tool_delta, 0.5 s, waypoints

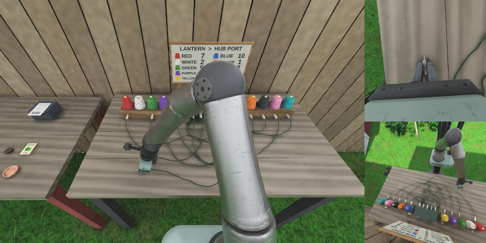R -187 688 363, -34 94 -1, -2 0 100, 12. Base. Head 0 46. Camera 704, 0 72 70, 100 0 0

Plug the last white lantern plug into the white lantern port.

R515512465497500507488 B500500500
